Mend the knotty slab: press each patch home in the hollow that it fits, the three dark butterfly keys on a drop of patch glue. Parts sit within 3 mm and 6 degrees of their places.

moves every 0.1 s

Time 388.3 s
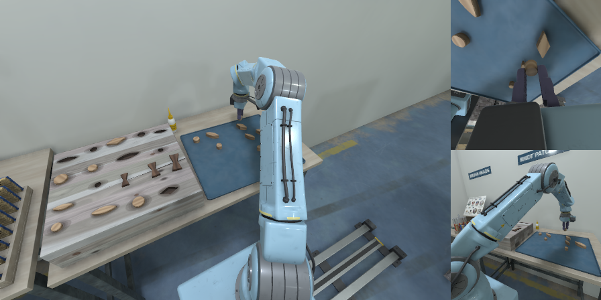C545 R517631436500600500535500594018e531553360

R456487469500504500500
R454486468500505501500
R455486469499505501500
R456487469499504500500e483484482
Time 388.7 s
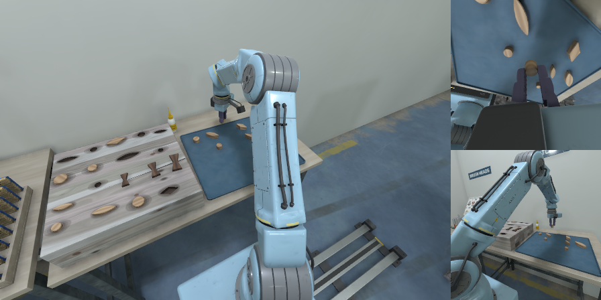C545 R495624421500600500542500591018e523544351

R456487469500504500500e483485482
R455487468500504500500e481486482
R454489468500504500500
R454492468500504500500
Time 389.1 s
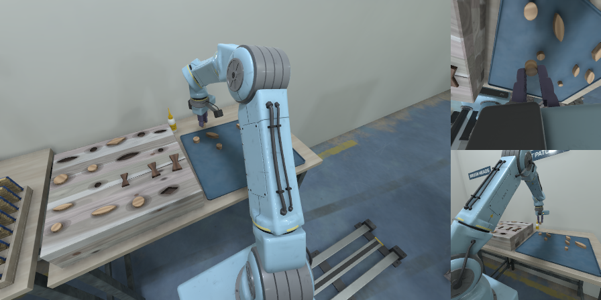C545 R475619407500600500547500588018e515538342

R454495468499504500500
R454498468499504500500
R455501468500503500500
R455503468500503501500
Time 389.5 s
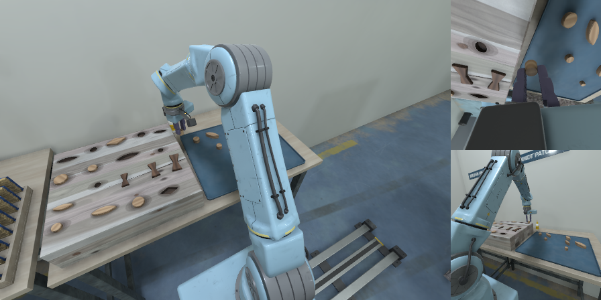C545 R455618393501600500552500585018e505535337

R461503472
R467503477
R478502484
R487501491
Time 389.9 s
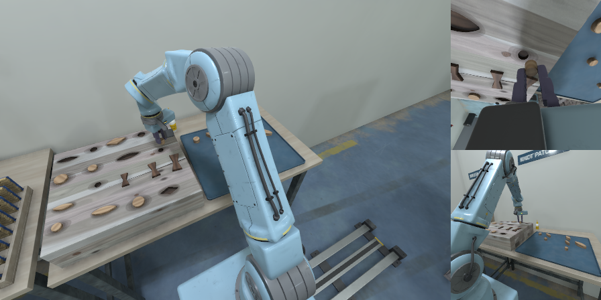C545 R442619382500600500554500584018e498536334

R494500496
hold
hold
hold
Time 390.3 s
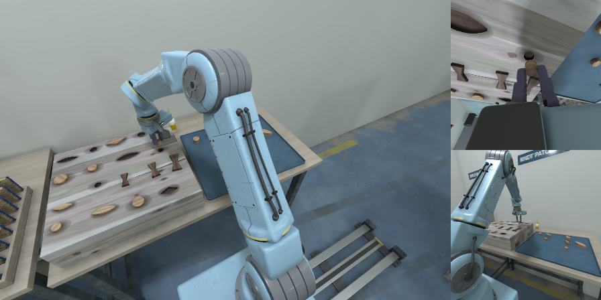C545 R440619381500600500554500584018e497536333

R499508499504500505500
R499515499508500510500
R500514499507501509500
R501510499504501505500
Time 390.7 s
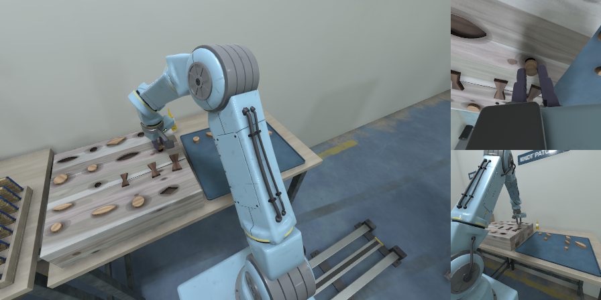C545 R440624381489599508554499584018e500534332

R500508499
R501505500
R501503500
R502502499499500498500
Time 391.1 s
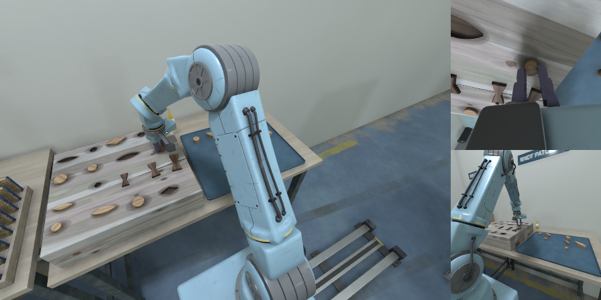C545 R440626381488599509554499584018e500534332

R501503499495500493500
R499504500492500489500
R499508501494500491500
R500510500497500496500
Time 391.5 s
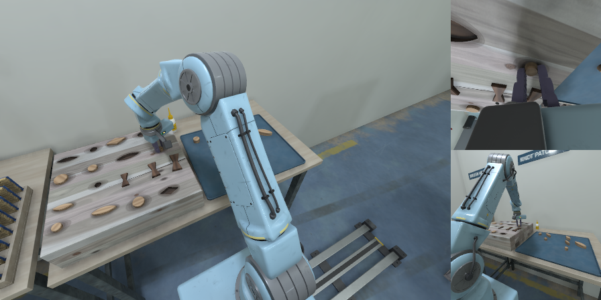C545 R440628381500600501554499584018e495538335

R500507500
R500504500500500499500
hold
hold
R500502500
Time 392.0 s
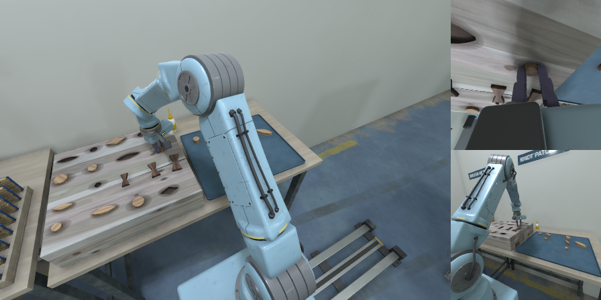C545 R440629381501600501554499584018e494539336

R500501500500500500513
hold
R500500500
hold
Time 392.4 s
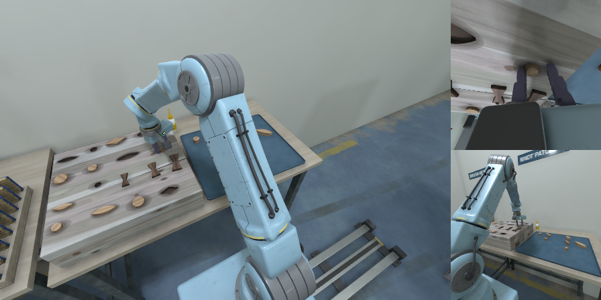C545 R440629381501600501554499584031e494539336

hold
R500499499
R499499498
hold
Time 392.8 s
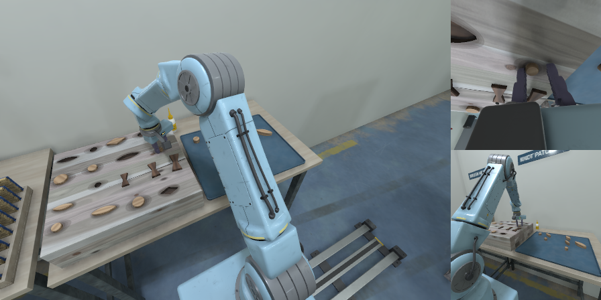C545 R440629380501600501554499584031e494538335

R499500499
hold
hold
R500494500
R501488501
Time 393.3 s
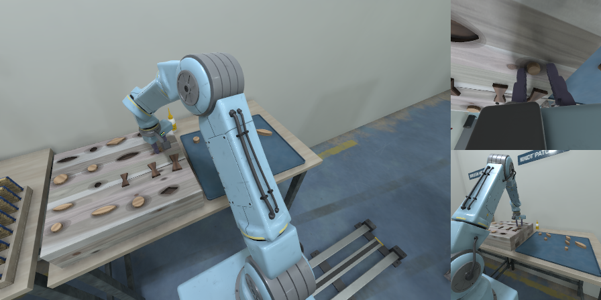C545 R439628380501600501554499584031e494538335

R506484509
R513485519500501500512
R521489530499504500500
R526493538499507501500
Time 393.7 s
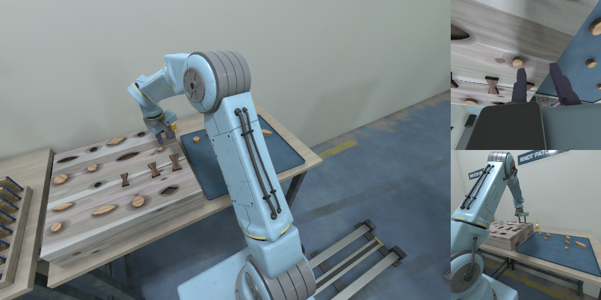C545 R443622386501600501555499583035e497538336

R528499541500508501500
R527503539500508500500
R524509536500508500500e509515521
R522516532500508500500e508516521
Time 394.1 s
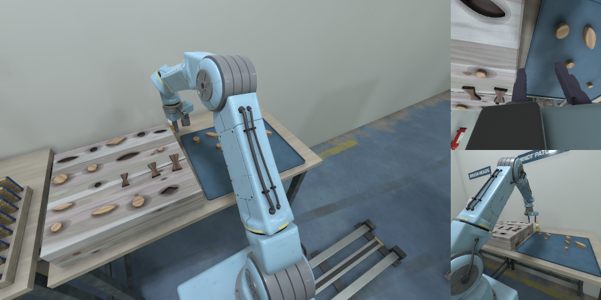C545 R456623405501600500566500575043e502543345

R518523527500507500500e505517520
R515529524500507500500
R513533520500506500500
R510531515501503500500
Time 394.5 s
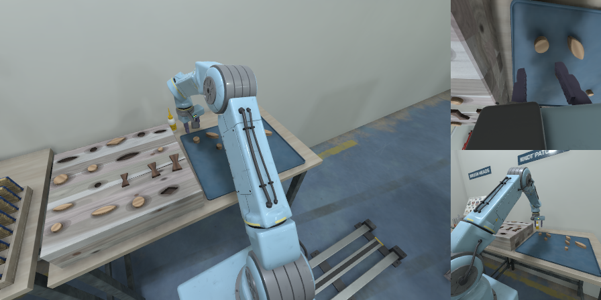C545 R463635415500600499573500568043e503551353

R507522509
R504514505
R502506502
hold
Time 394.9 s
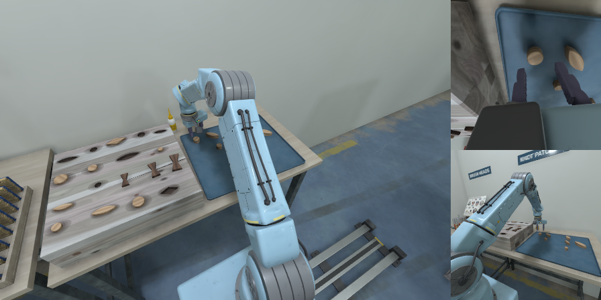C545 R465642418500600500574500567043e503555356

hold
hold
R499507500
R499514500
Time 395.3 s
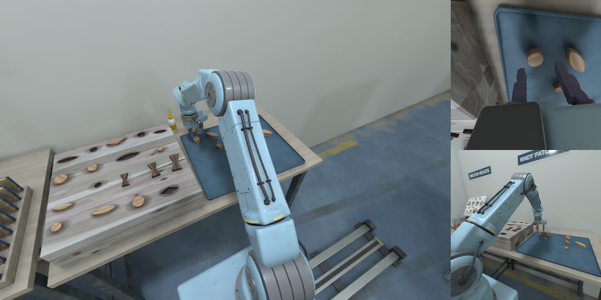C545 R465644418500600500574500568043e503555357

R499517500
R499514499
R500510500
R501507501
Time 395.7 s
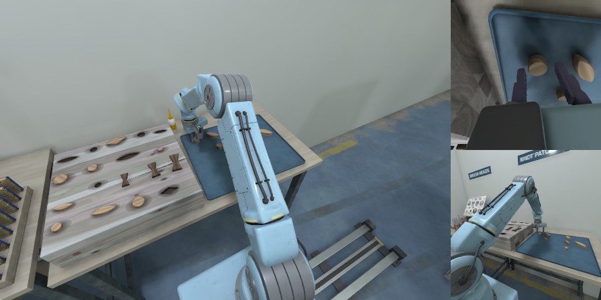C545 R464649418500600500574500568043e502558358

R502503501
R502501501
hold
hold
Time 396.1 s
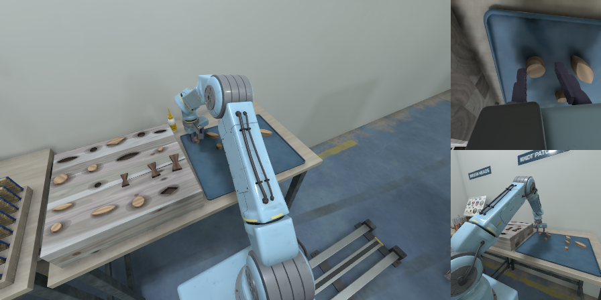C545 R465650418500600500574500568043e503558359

R500500500500500500460
R500500500500500500460
R500500500500500500460
R500500500500500500468
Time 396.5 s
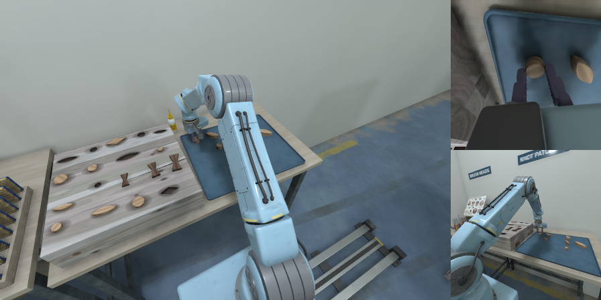C545 R465650418500600500574500567029e503558359

hold
hold
hold
hold
R500494500
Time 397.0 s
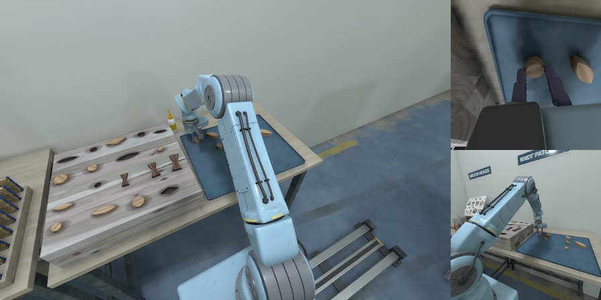C545 R465650418500600500574500567028e503558359

R500485500
R499472500
R497462499
R493454498
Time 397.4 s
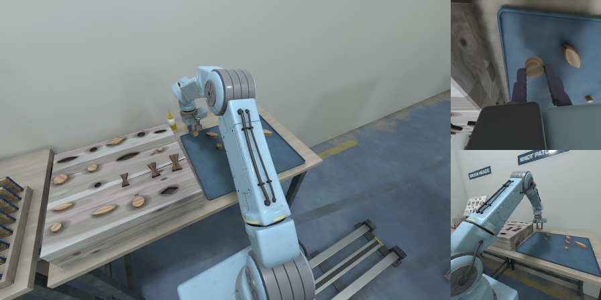C545 R464636418500600500574500567028e503553355

R488452497
R482459495
R475468492
R464480489
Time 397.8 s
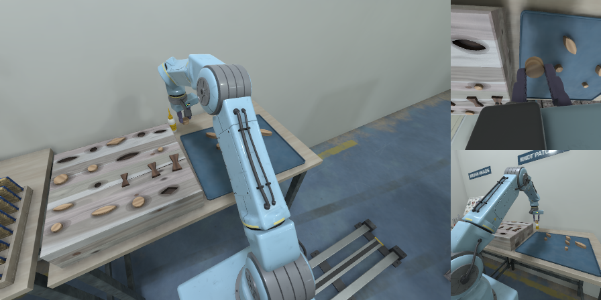C545 R455619415501600500574499567028e500549350

R454489487
R449498486
R449501486500500501500
R448503485
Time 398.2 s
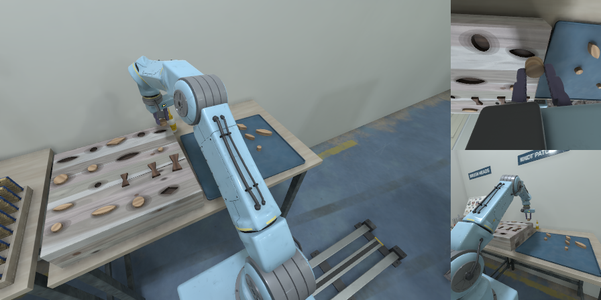C545 R436618410500600500574500567028e487554348

R450503486
R454503487
R464502489
R476502493
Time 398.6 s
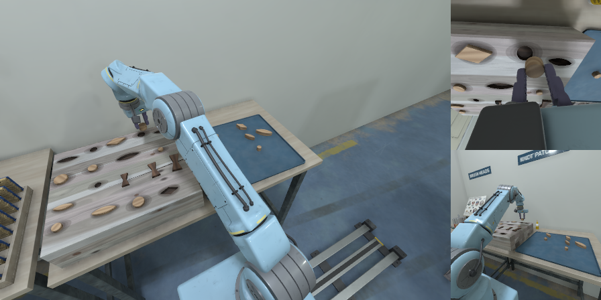C545 R415619404500600500574500567028e474563347

R485501496
R494500498
hold
R500500500
hold
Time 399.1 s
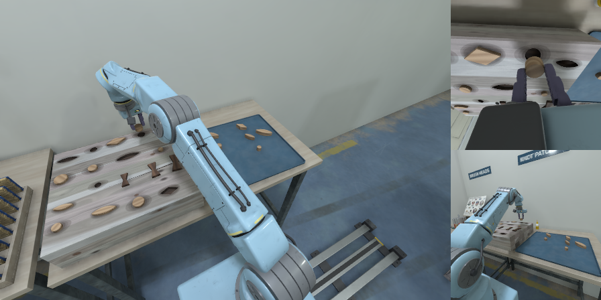C545 R413619403500600500574500567028e471566347

R500502500
R501507501505500504500e513487501
R500512502510500508500e523475498
R501511500509501508500
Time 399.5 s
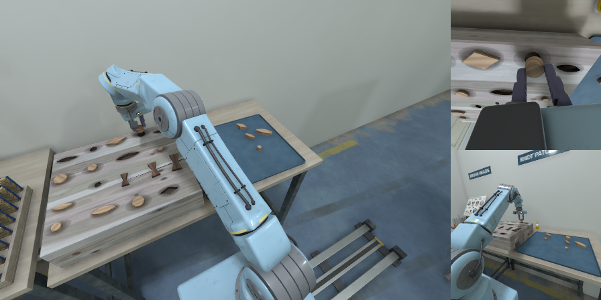C545 R413622404494600507574499568028e476561346

R499510499505501505500
R500508500502500502500
R501505500
R502503499
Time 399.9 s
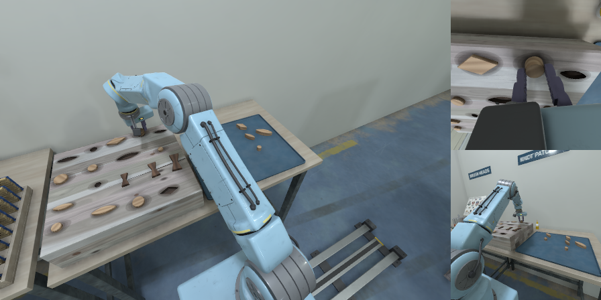C545 R413626403490599512574500567028e479558346

R501502499499500499500
R500502500495500495500
R500504500491500491500
R499508500492500492500
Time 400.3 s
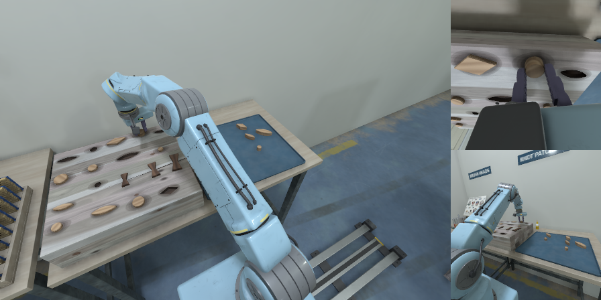C545 R413627403497600505574499567028e475563347

R499511500495500496500
R500508500
hold
hold
R500502500
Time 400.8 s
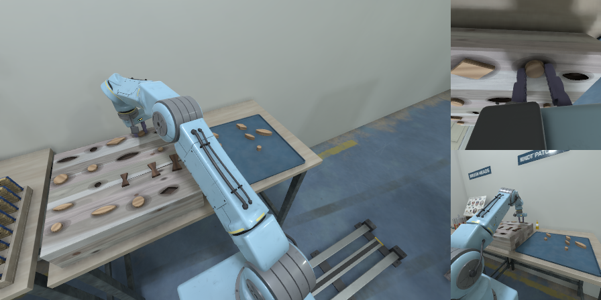C545 R413629403500600501574499567028e472567349

R500501500499500500513
R500500500
R500500501500500500500
hold
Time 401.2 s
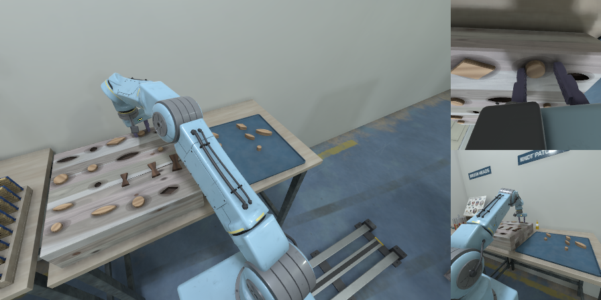C545 R413629403500600500574500567041e472568349

R500500500
R499499499
R498499498
hold
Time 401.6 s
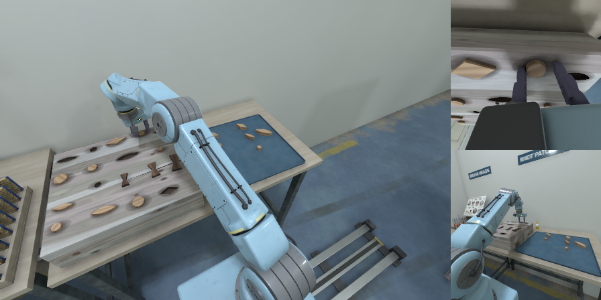C545 R412629403500600500574500567041e472568348

hold
hold
R500493500
R502487501500500500497
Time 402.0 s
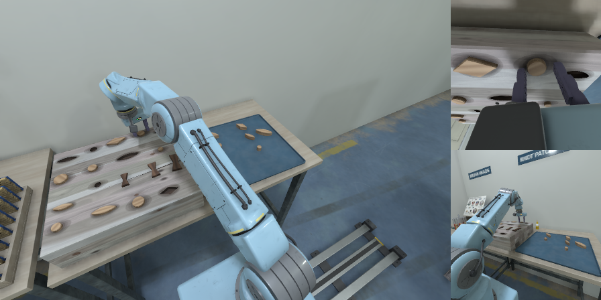C545 R412627403500600500574500567041e472567348

R512484504500500500497
R524485509
R539488515
R548494518500501500500
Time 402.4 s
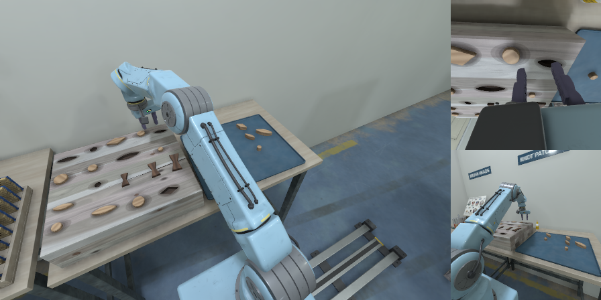C545 R425621408500600500574500567038e479561349

R552498520
R552499520500501500500
R552501520500502500500
R552503520
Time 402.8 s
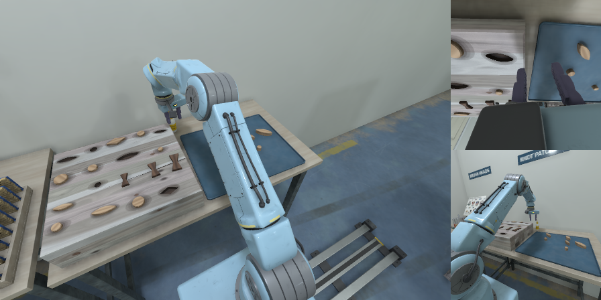C545 R448621416500600500576500565038e493554352

R553507520500502499500
R552510519e530498510
R551513519500502500500
R551515520
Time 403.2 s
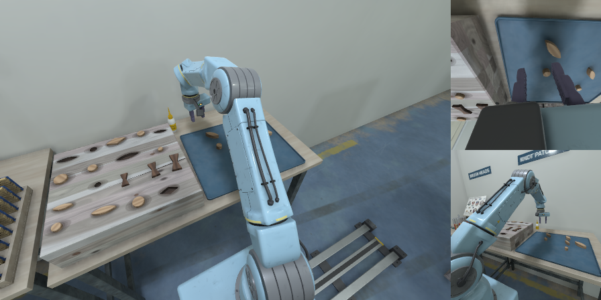C545 R468625424500600500577500564038e506553356

R550516519500501500500
R549516519500502500500
R549516519
R551516519500501500500
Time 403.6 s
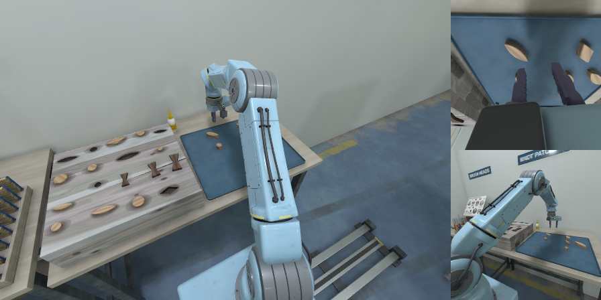C545 R492633433500600500579500562038e517556360

R550516519500501500500
R550516519500502499500
R543515516
R535511512
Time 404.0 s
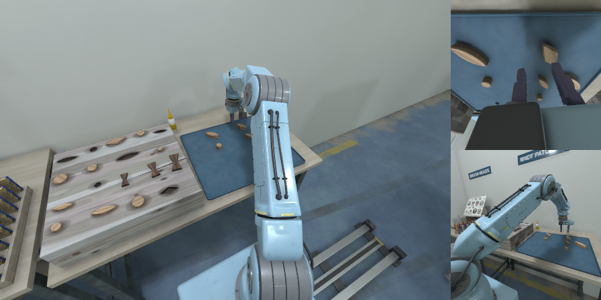C545 R512639441500600500580500560038e527562365

R525507509
R515505506
R506502503
hold
